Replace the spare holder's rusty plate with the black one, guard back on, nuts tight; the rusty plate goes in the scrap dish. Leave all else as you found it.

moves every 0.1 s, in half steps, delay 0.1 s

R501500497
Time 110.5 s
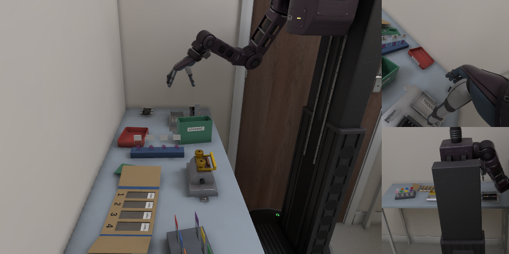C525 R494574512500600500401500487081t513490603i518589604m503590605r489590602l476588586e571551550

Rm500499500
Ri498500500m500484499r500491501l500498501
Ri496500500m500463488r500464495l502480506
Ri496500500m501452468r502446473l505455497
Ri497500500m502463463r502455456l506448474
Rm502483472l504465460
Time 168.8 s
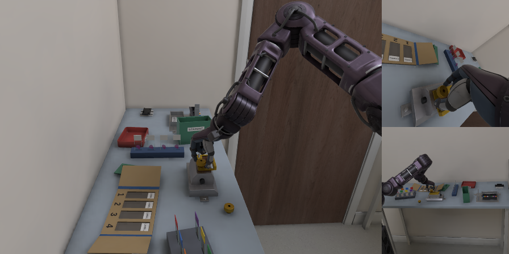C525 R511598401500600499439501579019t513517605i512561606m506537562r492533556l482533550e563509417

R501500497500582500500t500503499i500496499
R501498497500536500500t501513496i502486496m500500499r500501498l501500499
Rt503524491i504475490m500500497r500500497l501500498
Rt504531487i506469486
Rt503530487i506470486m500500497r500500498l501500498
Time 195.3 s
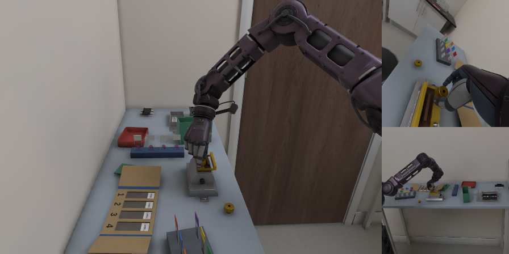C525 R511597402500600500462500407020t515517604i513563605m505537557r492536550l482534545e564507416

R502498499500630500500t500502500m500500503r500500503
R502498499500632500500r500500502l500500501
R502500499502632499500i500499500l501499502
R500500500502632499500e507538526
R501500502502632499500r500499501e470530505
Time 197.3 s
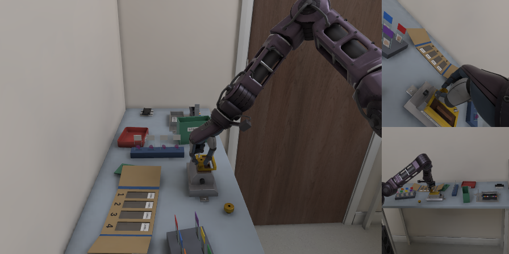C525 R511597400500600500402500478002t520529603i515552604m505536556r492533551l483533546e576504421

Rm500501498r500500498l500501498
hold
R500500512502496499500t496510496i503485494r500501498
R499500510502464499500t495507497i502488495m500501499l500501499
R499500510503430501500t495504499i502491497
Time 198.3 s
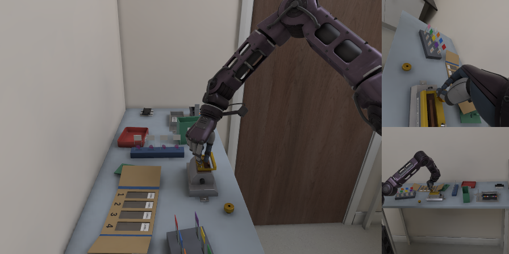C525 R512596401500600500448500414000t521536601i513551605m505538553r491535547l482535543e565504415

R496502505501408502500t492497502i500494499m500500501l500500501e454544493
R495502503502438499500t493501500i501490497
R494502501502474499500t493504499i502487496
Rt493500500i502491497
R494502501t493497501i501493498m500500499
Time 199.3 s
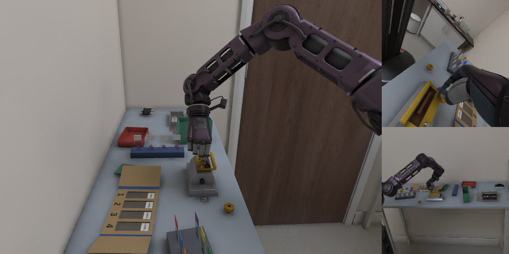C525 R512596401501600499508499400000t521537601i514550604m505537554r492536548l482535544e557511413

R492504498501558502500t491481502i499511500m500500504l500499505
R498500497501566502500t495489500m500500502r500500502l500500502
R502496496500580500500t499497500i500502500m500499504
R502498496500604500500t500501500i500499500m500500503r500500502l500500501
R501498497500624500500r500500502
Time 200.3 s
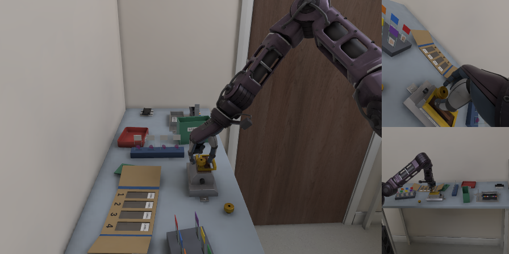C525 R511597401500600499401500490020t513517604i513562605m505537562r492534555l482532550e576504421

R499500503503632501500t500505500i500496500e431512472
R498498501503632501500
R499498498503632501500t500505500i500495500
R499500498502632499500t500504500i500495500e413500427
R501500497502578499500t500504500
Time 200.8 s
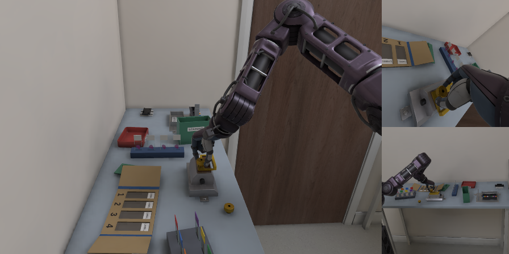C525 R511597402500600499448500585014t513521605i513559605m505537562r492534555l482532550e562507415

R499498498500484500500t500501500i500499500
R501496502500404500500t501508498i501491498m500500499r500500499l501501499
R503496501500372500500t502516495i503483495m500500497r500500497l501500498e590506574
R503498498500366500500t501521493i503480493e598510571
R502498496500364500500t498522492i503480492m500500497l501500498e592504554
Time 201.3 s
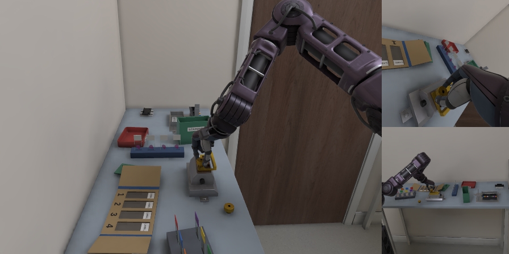C525 R511597402500600500436500577011t515523605i513556605m505537561r492534554l482533549e564507417

R502498496501364502500t495520493m500500497r500500498l501500498
R502496499501364502500i504480492r500500498
R505494504501392502500t491516494m500500497r500500498l500500498
R505494509501440502500t495517493i503482493r500500498l500500498
hold
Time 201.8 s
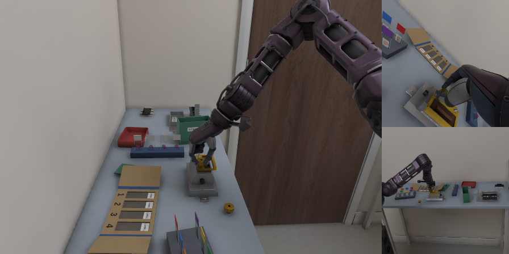C525 R511597400500600500402500479002t521530603i514552604m506537557r492533551l483533547e576504421

Rt495513495i502483494m500500498r500500498l500500498
hold
R501498513502494499500
R500498512502464499500i501483493m500501498r500501499l500501499
R501498509503430501500t492504499i499486495e466492476
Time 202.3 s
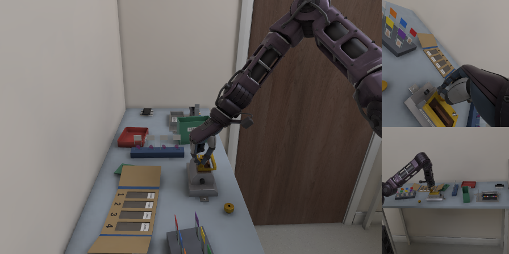C525 R511596400500600499405500469000t523538600i516550605m506537554r492533549l482533544e575502420

R502498511501408502500t491501500i499489496
R503498512501400502500t490497502i499493498r499501499l500501499
R503498512503400501500t490493503i501495499
R502498511503400501500t489490504i501497499m500500501r500501500l500501500
R500496512502400499500t489487505i500499500m500499502r500501501l500500501
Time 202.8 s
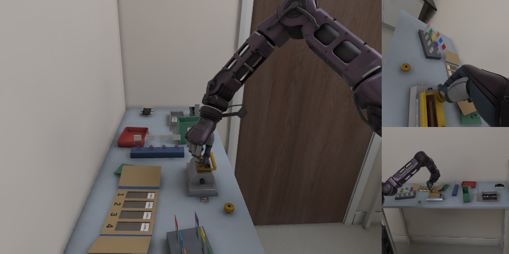C525 R511596400500600499448499415000t524543599i513550605m506538552r491535548l482534543e566504416

R498496513502406499500t490487506i500498500m500499503r500500502l500500502e453540489
R497498511502436499500t490484506i499500500m500499504r500500503l501499503e472532496
Rt492487505i500499500m500500504r500499503e487518501
R496504505501494502500t492487505l501499502
Rm500500503r500499502l500499502
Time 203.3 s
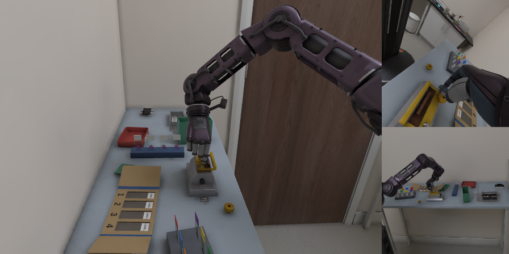C525 R512596401501600500507500400000t521543599i513550605m506537557r492535551l482534546e557511414

Ri500499500r500500502
Rt492486505i500501500
R493508504t492481505i500505500m500500502r500500502l500500501
R493510504500514500500t492476505i500510500l500500501
R492508503500536500500t492474505i500511500m500500502r500500502l500500501
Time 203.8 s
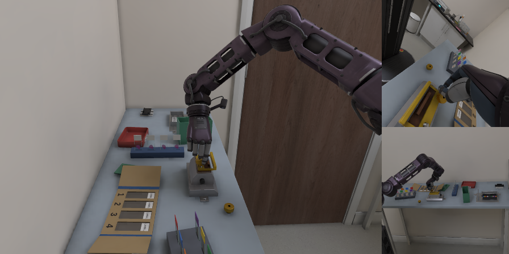C525 R512596401500600500507500400000t521542600i513551605m506537560r492534553l482533548e557511414

R492506503500556500500t489475504i499508500l500500501
R497500499502566499500t491484500l501500502
R502498496503580501500t498495500
R502496496501604502500t501501500
R502498496498624501500t502504500
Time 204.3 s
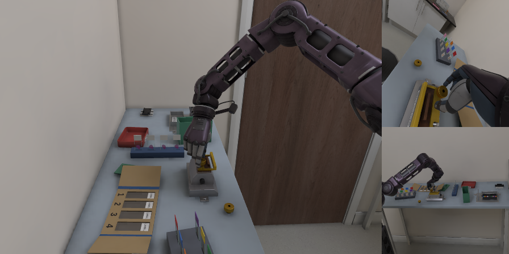C525 R511597402500600500462500407025t510512604i512562605m506537562r492534555l482533550e564507417

R502498499500632500500
R500500500502632499500
R501500502502632499500
R501500502502630499500e506532522
R501498502503630501500e471528502
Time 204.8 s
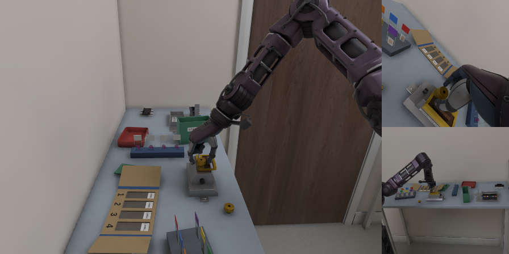C525 R511597401500600499400500491021t512516604i512562605m506537562r492534555l483533550e576504421

R500498500503632501500t500504500i500495500e433512471
R499498498503632501500
R497500499502632499500e406494431
R498500501502632499500t500504500i500495500
R501500497503578501500i500495500
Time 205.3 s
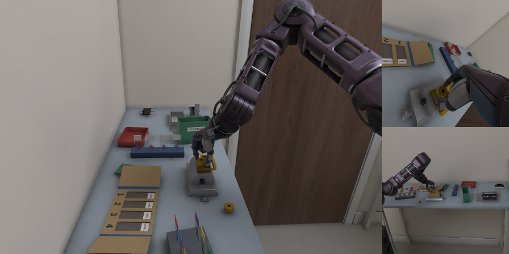C525 R511597402500600499448501585016t512519604i512558605m506537562r492534555l483533550e561507414

R501498497501484502500t500504500i500495500
R502496499500404500500i501495499
R504496500500370500500t501511497i502487496m500500498r500500498l500500498e590504574
R503496498500366500500t502520493i504480492m500500497
R501496494500368500500t501522493i504479492r500500497e592504554
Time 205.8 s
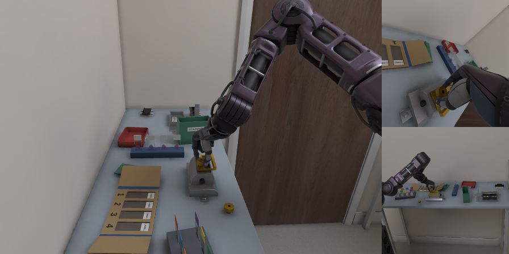C525 R511597402500600500435500576012t513521605i512556605m506537561r492534555l482533550e564507416

R501496494500368500500t499522493i504478492m500500497l501500498
R501496494500366500500t496521493m500500497r500500498
R502496499501394502500t494519493i502477491r500500498l501500498
R503496505501442502500m500500497r500500498l500500498
R501496509500482500500
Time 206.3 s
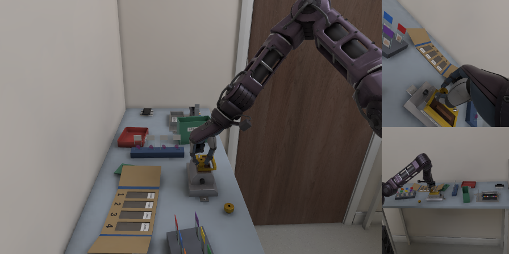C525 R511596400500600500402500478005t519527604i515552605m506537557r492534552l483533547e576503421

Rt493515494m500500498r500500498l500500498
hold
R499502510502498499500m500501498r500500498l500501498
R499502510502466499500
R499502510503432501500t494513495i503482493r500501499e467498481
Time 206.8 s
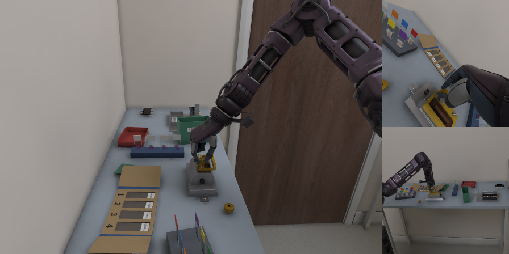C525 R512596400500600499405500468003t517529603i514551605m506537554r492534549l482533544e575502419

R496502509503410501500e457508484
R496502509502404499500
R493502507502402499500t496515494i499484493r499501499l500501499
R490502504502402499500t502518493i498482492
R489500502500402500500
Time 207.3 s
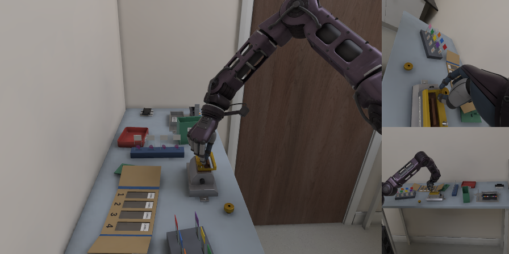C525 R513596401500600500449500414003t511528603i519549605m506538553r492535548l482534543e566504416

R488500500501408502500
R487502501501440502500t499512496i502483494r500501500
Rt494506498i502488496
Rt493503499i502490497
Rt493501500i502492498
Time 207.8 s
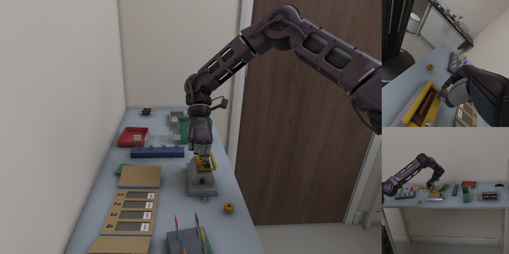C525 R513596402500600499507499400002t517530603i513551605m506538553r491536547l482535543e557511413

Rt494500500i501494498m500500501r500500501l500500501
Rt498501500i500497499
R486506497500500500500t501502499i499500500m500500499r500500499l500500499
R486508497500512500500t501500499i499502500m500500499r500500499l500500499
R488506496500538500500t500497500i499504500
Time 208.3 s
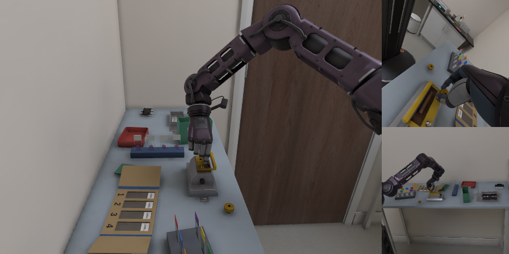C525 R513596402500600499508499400005t516527604i514552605m506538553r492536548l482535543e557511413

R491504496501560502500t497490501i499509500m500499503r500500501l500500501
R492502498501570502500t494487501i499509499m500499506r500497503l500499503
R495500496503584501500t493488500i499507499m499499507r500498505l501498505
R497498495500606500500t497496500i500502499r500499503l501499503
R500496496500624500500i500499500m500500504r500500502
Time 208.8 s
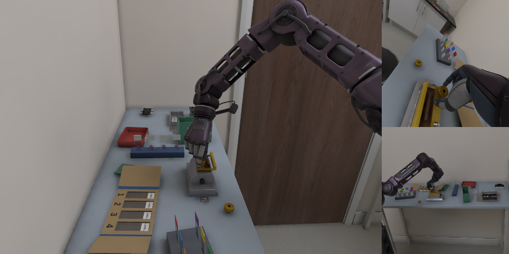C525 R511597402500600500462500407021t514516604i513563605m506536558r492534550l481534545e564507416

R502498499500632500500t500502500m500500503r500500502l500500501
R502500499500632500500
R502500499502632499500e537526533
R502500499502632499500r500500502l500500501e506538525
R501500502502634499500l500500501e468528501
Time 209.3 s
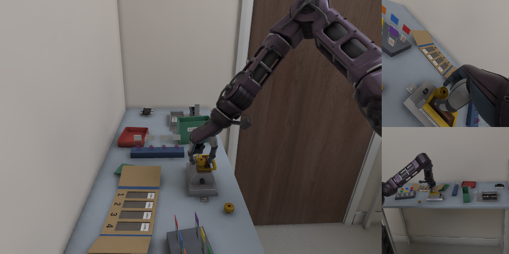C525 R511597401500600499401500490021t512516604i513562605m505536562r492534553l482533547e576504422

R499498503503632501500t500504500i500496500r500500502l501500503
R498498501503632501500l501500502e410498445
R497500499503632501500i500496500
R497500499503632501500t500504500i500496500
R501500497502578499500i500496500
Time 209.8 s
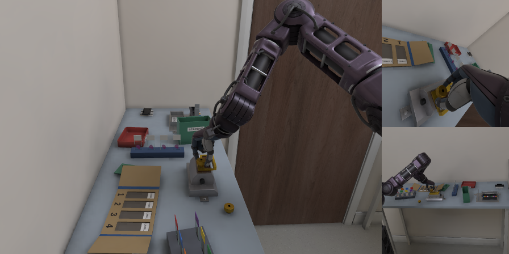C525 R511597402500600499448500585016t513519604i513559605m505536562r492534555l482533550e561507414

R502498499500484500500t500503500i500496500
R503496501500406500500t500503500i499500500e561496549
R504496500500372500500t500501500i500499500
R503496498500364500500t500509498i501491498m500500499r500500499l500500499e600508570
R501498497500364500500t501517495i503483494m500500497r500500497l500500498
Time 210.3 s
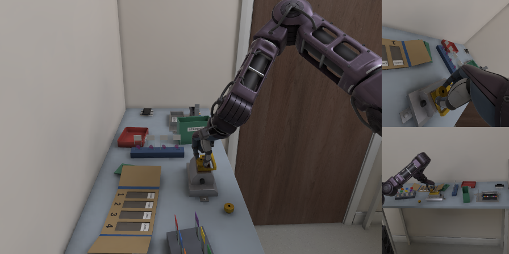C525 R511597402500600500436500577013t513521605i512557605m505536562r492534555l482533550e565507417

R500498496500366500500t502522493i504478492e566486523
R500498496501366502500t501520493m500500497l501500498
R502496496501394502500t497514496i502485495m500500497r500500498l501500498
R503496498501440502500t494515495i501482494r500500498
Rt493516495i501480493m500500497r500500498l500500498
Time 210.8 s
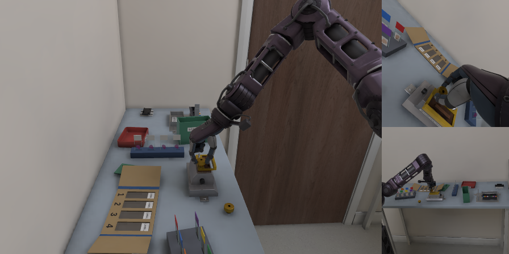C525 R511596401500600501402500479008t519525604i515555605m505536558r492534552l483533547e576503421

Rt494518493i503479492r500500498l500500498
Rm500500497r500500498
R502498499500500500500t493517493i503478491r500500498l500500498
Rt496517494m500501498r500501498l500501498
hold
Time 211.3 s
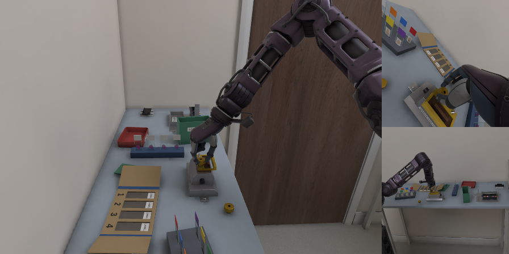C525 R512596401499600500405500470007t514526603i516555605m505536554r492533549l482533545e576502420

Rt500517494i504479492
hold
R500502504t500512496i502486495
R499500506t500503499i499497499
R500500507t500498500i499502500
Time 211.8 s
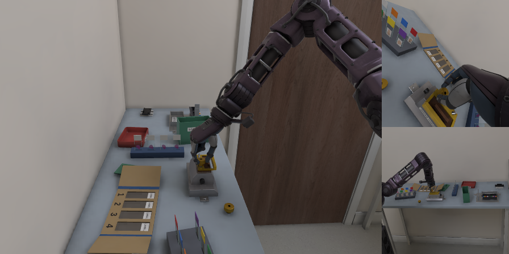C525 R512596400499600500405499469007t513526604i515554605m505537553r492534548l482534543e576503420

R500504507t499496500i499503500
R499508506t498492500i499505500m500500501r500500501l500500501
R500508500t498492500i499505500m500499505r500500503l500499503
Ri500505500m500500505r500499503
Rt499498501i500502500m500500505r500499505l500499505
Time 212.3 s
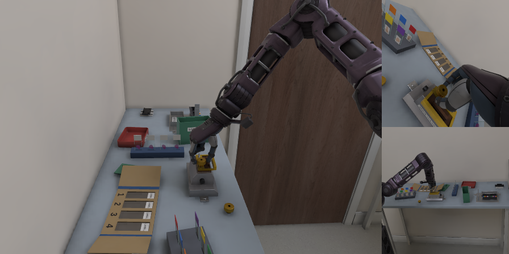C525 R511597402500600500405500470018t513519604i513561605m505537554r492534549l482534544e576503420

Rm500500505
Rt500503500i500498500m500500505r500500504l500500504
Rt500506500i500490500m500500503
hold
Rt500504500i500495500
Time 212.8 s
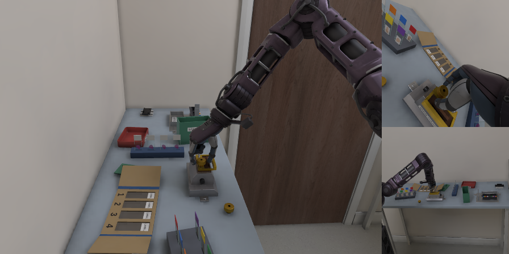C525 R511597402500600500405500470018t513518604i513561605m505537562r492533555l482533550e576503420

Rt500504500i500501500
Rt500502500i501498500
Rt500506499i501490498m500500499l501500499
Rt501512496i502482495m500500497r500500498l501500498
Rt501516495i503479493
Rm500500497r500500497l500500498
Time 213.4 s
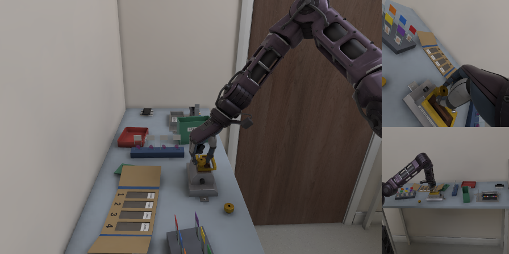C525 R511597402500600500405500470011t513523604i512556606m505537561r492533555l482533550e576503420

Rt501517494i503480493m500500497l500500498
Rr500500498
Rm500500497r500500498l500500498
Rt502516495r500500498
R502498499500494500500
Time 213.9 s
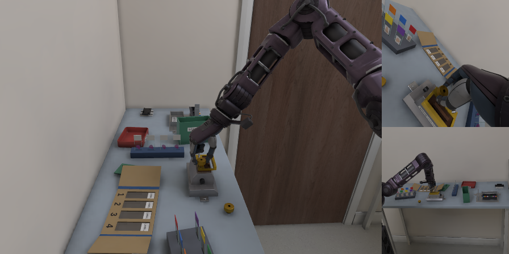C525 R511597402500600500405500470010t513524604i512556605m505537556r492533551l482533546e576504420

R502496499500480500500m500500498r499500498l500501498
R502496499500466500500
R501496497500458500500
R502496499500458500500t501517495m500501498r500501499l500501498
R502494499500458500500
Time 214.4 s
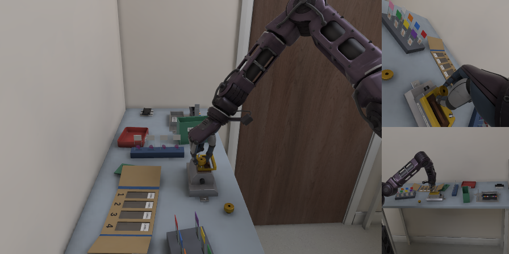C525 R511597402500600500414500449010t513523604i512556605m506537554r491533549l482534544e573502418

R502494499502462499500
R503496498502476499500
Rr500501499
hold
hold
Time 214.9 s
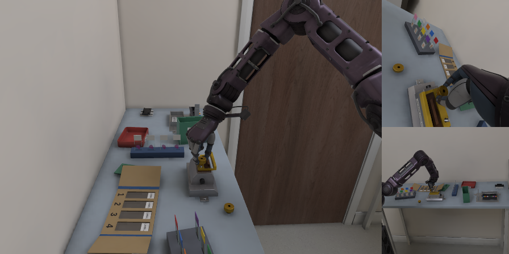C525 R511596402500600500427500432011t513524604i512556605m506538552r492535548l482535543e569501415

R502488499
R502476496
R506462487
R514456473500502500500
R527468445500506500500
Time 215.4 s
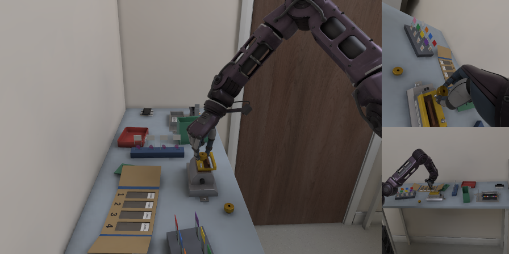C525 R512591401500600501426500432011t513523604i512555605m506538552r492535547l482535543e570498413

R541484418500508500500
R553496392500510500500
R559500383500510500500
R557510387499510498500
R551522400499510498500
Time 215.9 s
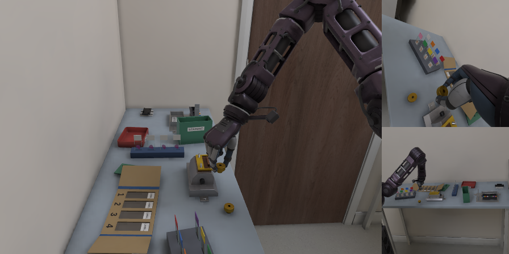C525 R523589378500600501421500438011t513523604i512555605m506538552r492535547l482535543e577493413

R533548432
R520572460
R507588484
R503588493
R501570497
